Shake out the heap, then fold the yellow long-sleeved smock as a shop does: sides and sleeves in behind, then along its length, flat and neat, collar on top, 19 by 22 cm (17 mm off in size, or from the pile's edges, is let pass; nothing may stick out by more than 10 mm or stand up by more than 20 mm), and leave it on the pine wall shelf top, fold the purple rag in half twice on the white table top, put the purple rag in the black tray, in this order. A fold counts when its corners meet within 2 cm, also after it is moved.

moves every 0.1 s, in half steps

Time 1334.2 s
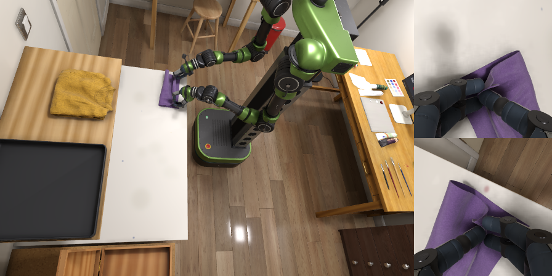C562 R535801486450586500574543552000t500494642i512508644m488507645e654767531 L536801440450586497422457546000t500504640i512493644m488493644e659767407

hold
hold
L504500499
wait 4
R504498499t500518490i500485493m500485492 L502496501t500485492i500513494m500514494
R503496497t500506497i500496498m500496497 Lt500497498i500503498m500503498
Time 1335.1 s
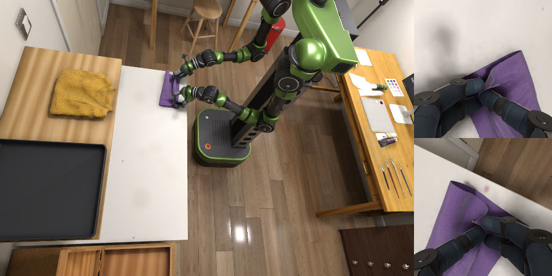C562 R535801485450587500574543552000t500494642i512508644m488507645e654767531 L536801440450586497422457546000t500504640i512493644m488493644e660767407

R503494497t500491503i500508502m500508501 L501494504t500511504i500492502m500491502
R503494497t500485504i500512502m500512502 L501494504t500517505i500487503m500487503
R503494497t500483504i500513502m500514502 L501494504t500518505i500487503m500486503
R503494495t500491502i500507501m500508501 L503494503t500510502i500492501m500492501
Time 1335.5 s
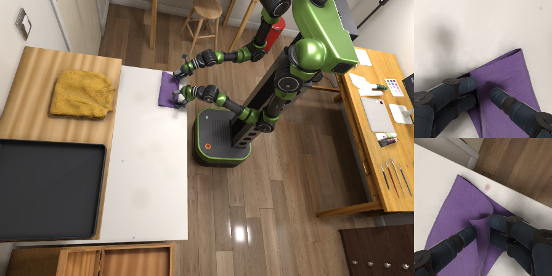C562 R535800485450587500574543552019t500481645i512518646m488517646e654767531 L536801440450586497422457546019t500519645i512482646m488483646e660767407

R503494495 L503494503t500503500i500497500m500497500
R503494495 L503494503
R506496498 L505494503500502500500t500499500
R508498500502498499500m500499500 L509496504499504498500
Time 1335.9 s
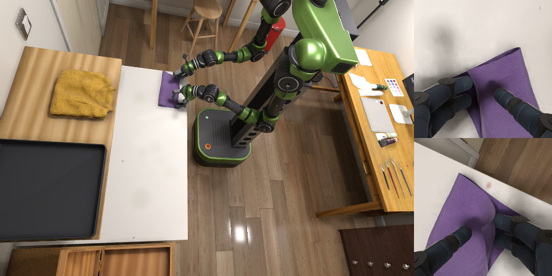C562 R536800484450586500574543552025t500478646i512520646m488521646e654767531 L537800441450586497422457546025t500522645i512480646m488480647e660767407

R515498500504496499500 L516498504498506499500
R522498498504494499500 L521500502495508497500
R527498499503492497500 L526500503495508497500
R529500498505490496500 L528500503495510497500
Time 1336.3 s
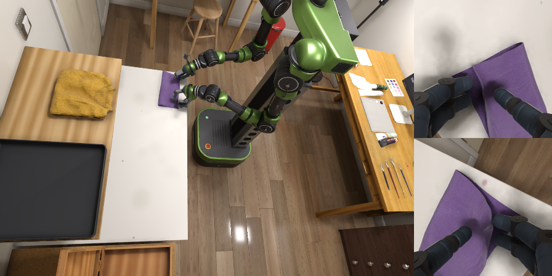C562 R538800484451587500572541555024t500478646i512520646m488520646e655767533 L539800441451587497424459550025t500521645i512480646m488480647e661766406

R529500500505490496500 L530500502493510498500
R529500500505492496500 L530500502493510496500
R529498500504494499500 L530498502495508497500
R529498500 L530496502
